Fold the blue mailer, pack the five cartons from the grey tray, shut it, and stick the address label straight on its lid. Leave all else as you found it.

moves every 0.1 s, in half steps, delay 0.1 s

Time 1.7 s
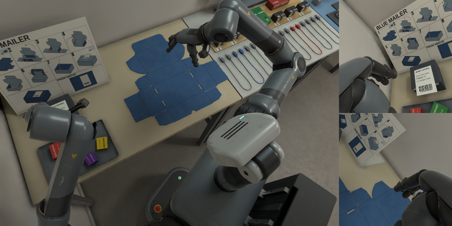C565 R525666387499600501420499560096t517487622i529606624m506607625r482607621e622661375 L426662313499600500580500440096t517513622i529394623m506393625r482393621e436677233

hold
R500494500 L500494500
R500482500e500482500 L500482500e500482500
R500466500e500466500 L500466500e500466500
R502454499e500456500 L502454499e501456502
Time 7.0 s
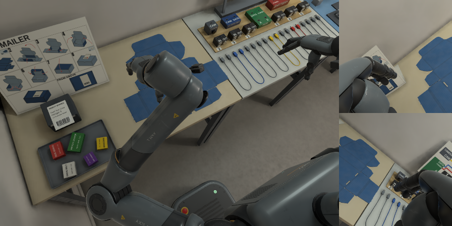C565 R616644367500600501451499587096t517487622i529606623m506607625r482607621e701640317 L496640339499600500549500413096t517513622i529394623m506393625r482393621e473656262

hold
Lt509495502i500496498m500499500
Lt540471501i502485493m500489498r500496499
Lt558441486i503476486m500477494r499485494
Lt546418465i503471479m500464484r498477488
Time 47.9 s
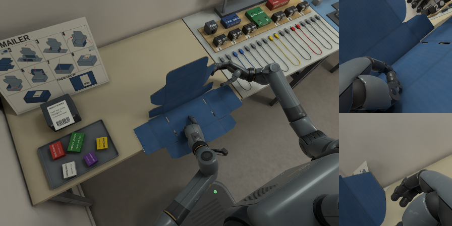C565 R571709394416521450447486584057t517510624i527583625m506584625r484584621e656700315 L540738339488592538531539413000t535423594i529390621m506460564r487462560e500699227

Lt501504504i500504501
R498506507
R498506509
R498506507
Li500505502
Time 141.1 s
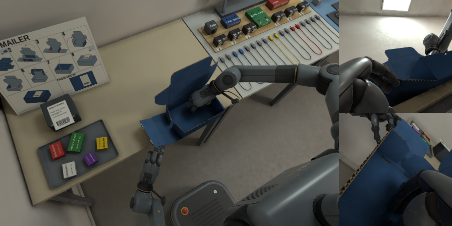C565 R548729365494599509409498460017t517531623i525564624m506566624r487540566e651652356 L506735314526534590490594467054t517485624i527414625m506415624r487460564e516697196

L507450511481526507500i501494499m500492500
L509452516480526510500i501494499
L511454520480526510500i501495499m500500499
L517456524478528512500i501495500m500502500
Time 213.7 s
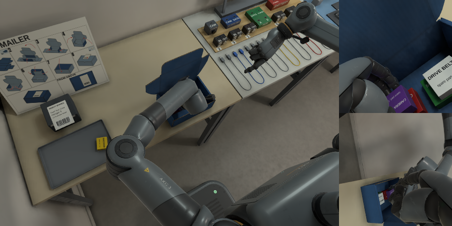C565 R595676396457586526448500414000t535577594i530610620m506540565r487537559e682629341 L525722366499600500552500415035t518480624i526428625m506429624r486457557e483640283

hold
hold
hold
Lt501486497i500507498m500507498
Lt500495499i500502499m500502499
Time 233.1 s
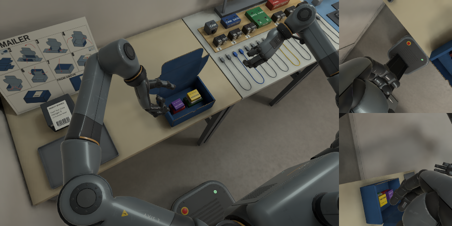C565 R595676396457586526448500414039t517519623i526575625m506575625r487540567e674661342 L509657338587545520524426563058t517491624i527416625m506416625r487460567e470616256

L478504510477474490500
L480506511477474490500
L480506511477472492500
L481508513477472492500e503504510
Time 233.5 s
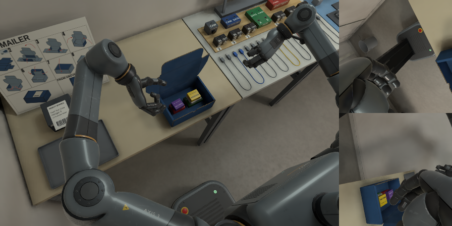C565 R595676396457586526448500414039t517519623i526575625m506575625r487540567e674661342 L504658341586542529504437578058t517491624i527416625m506416625r487460567e470619258

L481510515477472492500
L481510515478472494500
L483514515478470494500
L486512516480472495500
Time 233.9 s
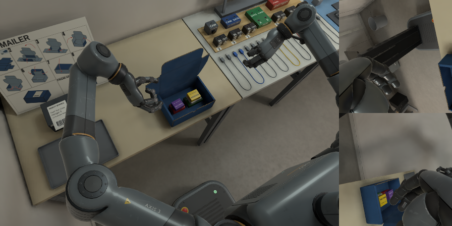C565 R595676396457586526448500414039t517519623i526575625m506575625r487540567e674661342 L500660344581544540483452586058t517491624i527416625m506416625r487460567e470620261

L490508511489484497500
hold
hold
L502500499500500500500
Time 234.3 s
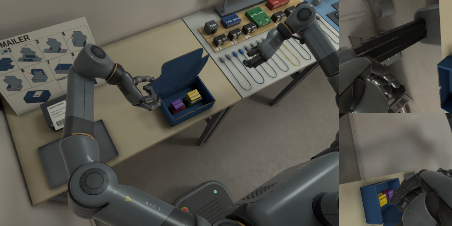C565 R595676396457586526448500414039t517519623i526575625m506575625r487540567e674661342 L498662346577545545473459587058t517491624i527416625m506416625r487460567e471622262

hold
hold
L494506508491486498500
L488512516482474496500
L486518518478470496500
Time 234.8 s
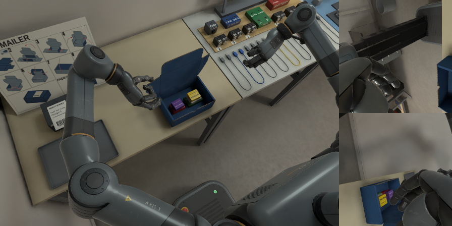C565 R595676396457586526448500414039t517519623i526575625m506575625r487540567e674661342 L497663348575546548467464587058t517491624i527416625m506416625r487460567e471623262

R495500503500498500500 L487518522478470496500
R467496517502486506500 L489520522481470497500
R440494531501474512500 L489522522481468497500
R426500534502470514500 L490522523481468497500
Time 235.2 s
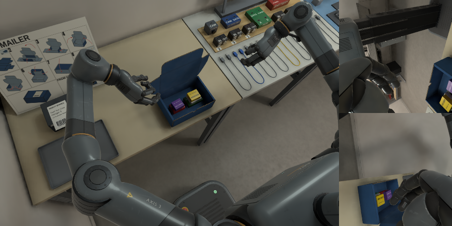C565 R590675398452585523455499411039t517519623i526575625m506575625r487540567e671661344 L494667352564552556447478582058t517491624i527416625m506416625r487460567e471625264

R427504530502470514500 L490524523481468499500
R431508522504470515500 L494524522481468499500
R438512517504470515500 L498524523482468501500
R442518514504470514500 L498524523484466500500
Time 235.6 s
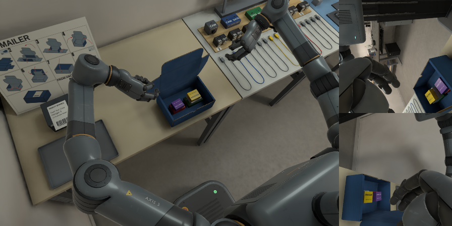C565 R574676404439579511477496403039t517519623i526575625m506575625r487540567e652660353 L492673358551560562428491569058t517491624i527416625m506416625r487460567e471628264

R440522514506470513500 L498526525484466500500e501498502
R436522517509470512500 L497528526484466502500
R439516520509472510500 L498524523486470502500
R464506514506482507500 L497516513492482500500
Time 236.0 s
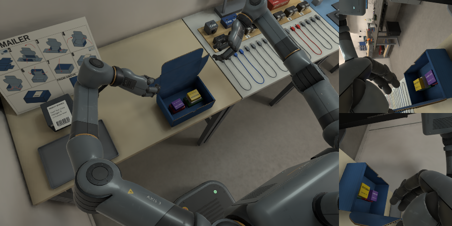C565 R561681407431572498501499400039t517519623i526575625m506575625r487540567e633656358 L491679364534568564413498549058t517491624i527416625m506416625r487460567e471628265

R488500503
hold
L506496498501500502500
hold
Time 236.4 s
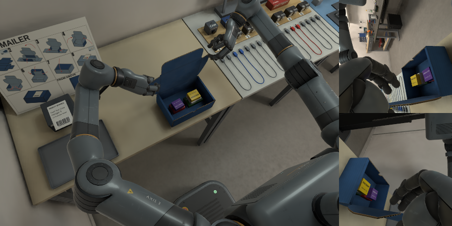C565 R558681407429571496506500400039t517519623i526575625m506575625r487540567e625651358 L490680365531570564410499544058t517491624i527416625m506416625r487460567e471628265

hold
hold
hold
R504500499502506499500t500502500i500499500m500499500 L504506499500494500500t500495500i499505500m500506500
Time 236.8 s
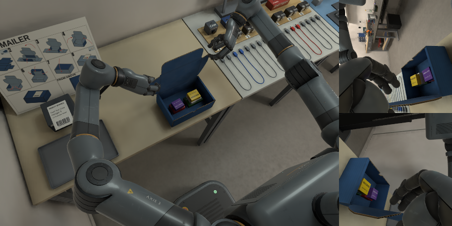C565 R557681408429571496506500400039t517519623i526575625m506575625r487540567e625651358 L490680365531570564410499544058t517491624i527416625m506416625r487460567e471628265

R506504498502510499500t500506499i500497499m500497499r500500499 L510514499499492498500t500489500i499511500m500510500
R498514494t500502500i500499500m500499500r500501500 L515520502499494498500t500496500i500502500m500502500
R489524489t500499500r500500501 L519524509500498500500i500501500m500501500
R484530486t500498501r500500501 L518528514t500497500i500503500m500503500
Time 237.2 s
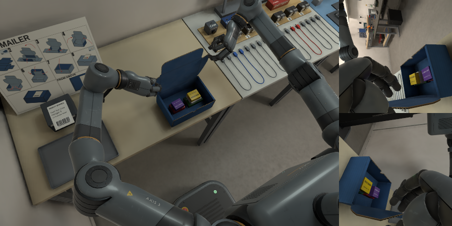C565 R557683407429571500501501400034t517522623i526573624m506573624r487540566e629654358 L493684366528570565408499540045t517484624i526422625m506422625r487460567e471629264

R484530488 L518528512t500496500
R489522489 L515520508t500499500i500501500m500501500
R494514491 L510512506t500493499i500504499m500504499r500500499
Lt500498500i500501500m500501500r500500501
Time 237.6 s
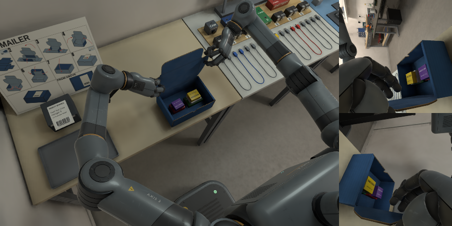C565 R554689404429571500502501400037t517521624i526574625m506573625r487540567e629658357 L496689368528570565409499540040t517482624i526425625m506425625r487460567e472632266

Lt500496499i500503499m500503499r500500499
Lt500502500i500499500m500499500r500500501
hold
Rt500503500i500497500m500497500 Lt500499501i500501501m500502501
Rt500505500i500495500m500495500 Lt500496500i500504500m500504500
Rt500505500i500495500m500495500 Lt500495500i500505500m500505500r500500499
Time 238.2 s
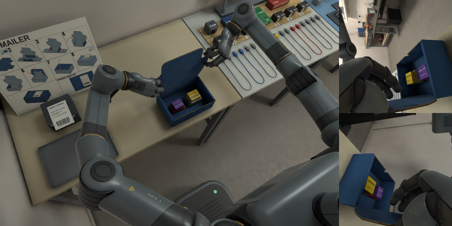C565 R554689404429571500502501400035t517521624i526573625m506573625r487540567e629658357 L496689368528570565409499540036t517479624i526427625m506427625r487460567e472632267

Rt500505500i500495500m500495500 Lt500495500i500505500m500505500
Rt500504500i500495500m500495500 Lt500496500i500504500m500505500
Rt500501500i500495500m500499500 Lt500496500i500505500m500505500
Rt500498500i500495500 Lt500496500i500505500m500505500
